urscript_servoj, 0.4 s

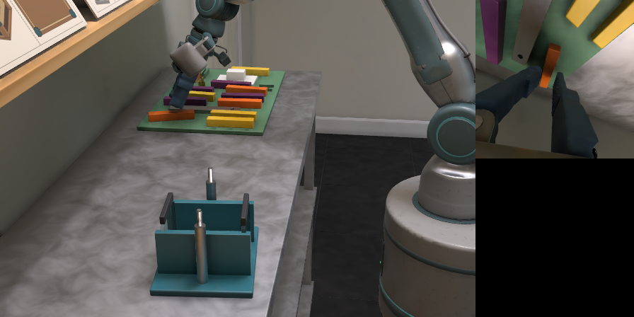R joints 2 25 93 21 43 -48, 674 41 61, 35 23 -91, -56 83 0, 25. Torso joints 16. Base. Camera -118 1296 574, 41 -81 -41, -90 -44 -2
servoj([0.0284, 0.4375, 1.6312, 0.3630, 0.7459, -0.8455])
rq_move(185)
set_torso([0.016])
set_base([0.000, 0.000, 0.0000])

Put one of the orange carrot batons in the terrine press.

servoj([0.0132, 0.5013, 1.6129, 0.3826, 0.6866, -0.8504])
